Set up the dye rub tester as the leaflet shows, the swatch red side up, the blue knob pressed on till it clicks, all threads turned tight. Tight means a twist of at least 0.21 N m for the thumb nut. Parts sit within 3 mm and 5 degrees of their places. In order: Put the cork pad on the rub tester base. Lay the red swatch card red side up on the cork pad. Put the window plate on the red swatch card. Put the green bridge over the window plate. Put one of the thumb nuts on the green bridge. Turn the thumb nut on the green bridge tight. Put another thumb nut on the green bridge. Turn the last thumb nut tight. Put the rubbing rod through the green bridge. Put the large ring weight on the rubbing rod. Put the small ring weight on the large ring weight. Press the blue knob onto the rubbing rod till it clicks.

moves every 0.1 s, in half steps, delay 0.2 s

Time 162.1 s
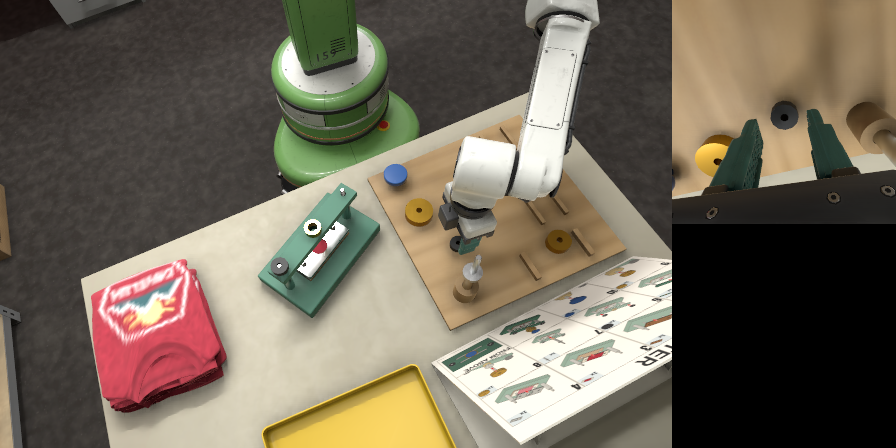C563 R532704343500600500529500404044e562618415

R500526500
R500530500
R500526500
R498522501
R497516499
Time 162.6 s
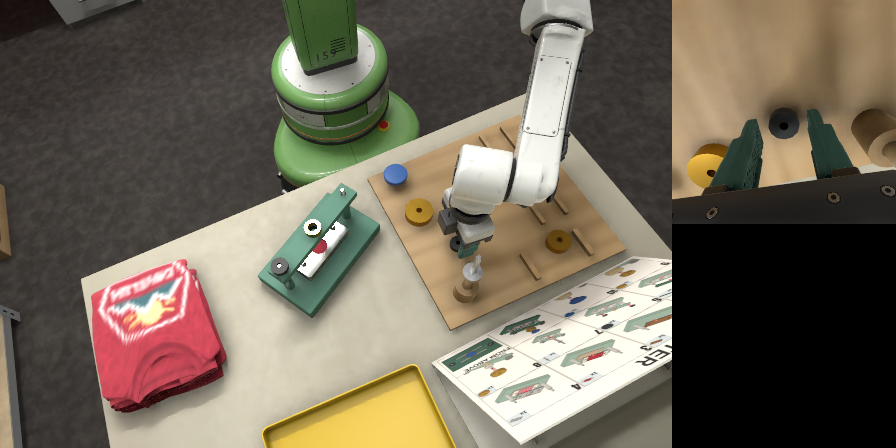C563 R533709343500600500529500404044e561620415

R500508500
hold
hold
hold
R500500500500500500476
hold
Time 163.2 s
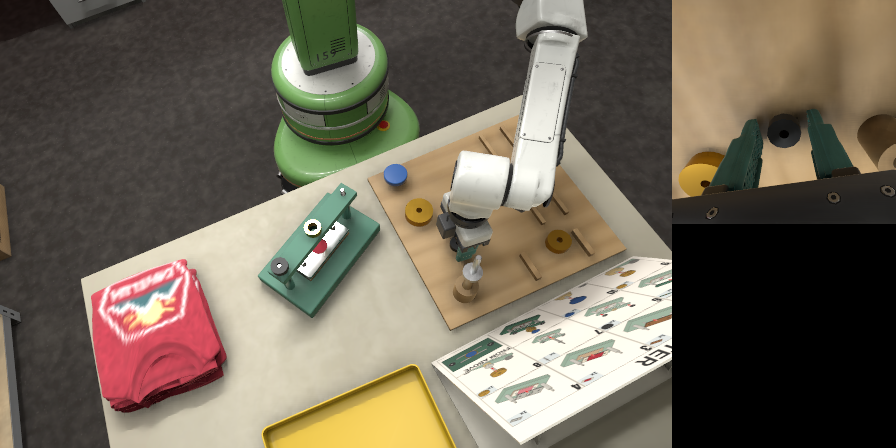C563 R532713343500600500529500404044e560622414

hold
R500498500
hold
hold
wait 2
R496490501500498500500e504490499
